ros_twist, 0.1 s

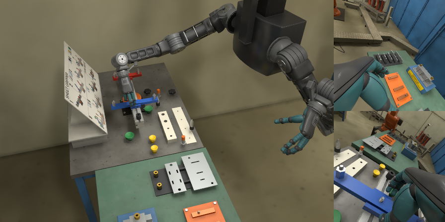R 651 -191 152, -6 4 -100, 19 98 2, 50, tips 15 14 124, 24 79 125, 7 80 125, -10 41 66. L 327 543 403, 64 -45 -62, -40 -89 24, 96, tips 15 12 123, 21 -106 124, 4 -106 125, -13 -107 122. Base. Camera 1005 1093 1202, -30 -70 -65, -91 42 -3

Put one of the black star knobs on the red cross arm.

right_twist: {linear: {x: -0.114, y: -0.106, z: 0.076}, angular: {x: -0.08, y: -0.10, z: -0.57}}
right_gripper: {position: 0.061}
right_thumb: {thumb_x: 0.000, thumb_y: 0.000, thumb_z: 0.000}
right_index: {index_x: 0.000, index_y: 0.000, index_z: 0.000}
right_middle: {middle_x: 0.000, middle_y: 0.000, middle_z: 0.000}
right_ring: {ring_x: 0.000, ring_y: 0.000, ring_z: 0.000}
left_twist: {linear: {x: 0.000, y: 0.000, z: 0.000}, angular: {x: 0.00, y: 0.00, z: 0.00}}
left_gripper: {position: 0.096}
left_thumb: {thumb_x: 0.000, thumb_y: 0.000, thumb_z: 0.000}
left_index: {index_x: 0.000, index_y: 0.000, index_z: 0.000}
left_middle: {middle_x: 0.000, middle_y: 0.000, middle_z: 0.000}
left_ring: {ring_x: 0.000, ring_y: 0.000, ring_z: 0.000}
cmd_vel: {linear: {x: 0.000, y: 0.000}, angular: {z: 0.00}}
